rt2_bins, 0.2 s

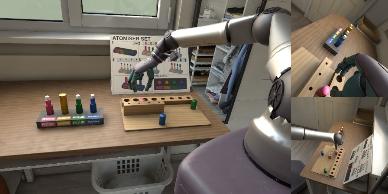R 638 -36 107, 1 4 -100, 24 97 5, 37, tips 15 21 124, 24 73 125, 6 73 126, -10 41 66, -21 39 60. Camera -31 339 479, 76 -45 -47, -48 -87 7

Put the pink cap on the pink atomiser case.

0 128 124 118 128 128 134 155 128 128 128 128 128 128 128 128 128 128 128 128 128 128 128
